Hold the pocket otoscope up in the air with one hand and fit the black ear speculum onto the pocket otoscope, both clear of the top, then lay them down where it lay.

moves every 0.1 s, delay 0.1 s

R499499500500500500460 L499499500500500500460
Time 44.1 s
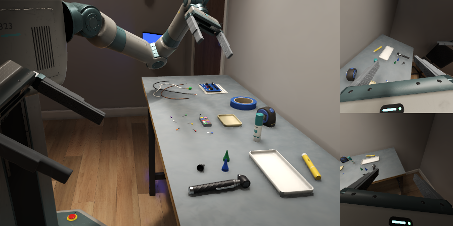C523 R468560357585552498484523404128e356588342 L538547502522549416421458455128e482572604

R500500501500500500460 L498501498501501499460
R502501503499499501460 L497504494502503499460
R506504508498497503466 L495510485505506498460
R511506513498495505500 L493516476508510497467
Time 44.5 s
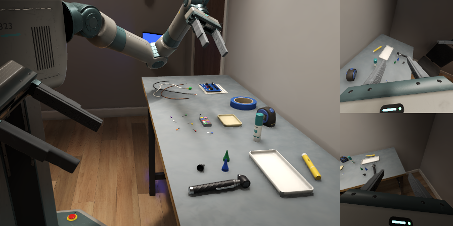C523 R468560357585553499485522404074e357588342 L537548501521551416420460456063e482572604

R516509518497494507500 L491522467511513495500
R518511521497493508500 L489526462513516494500
R517510520496493508500 L489525465513515494500e524443503
R513508516497495506500 L491520473510512495500e519441504
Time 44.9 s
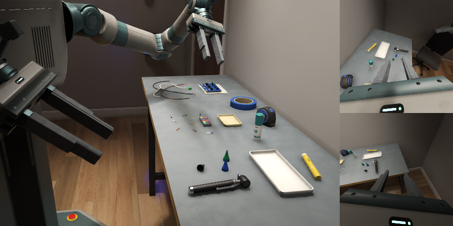C523 R474563363580559502490518402055e364586341 L535555489511560421412469464044e488562604

R509505512498496505500 L493515480507509496500e514447503
R507504510498497504500 L494512484506508497500e514463497
R507503510498496504500 L495512485506507497500e516485489
R510506511498496504500 L495514482507508497500e523518473
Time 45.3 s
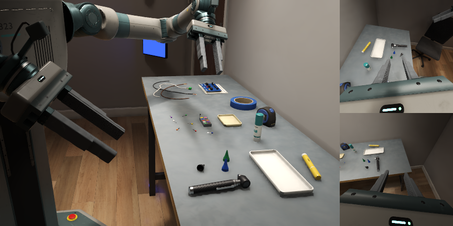C523 R478566367577564504494514401055e372584341 L533561482505568426407476472044e494544605

R512508513498495505500 L494518476508511496500e530542456
R515509516497494506500 L492522470510513495500
R517510519497493508500 L491525465512515494500e537536437
R518510521496493509500 L490527462514516494500e536527435
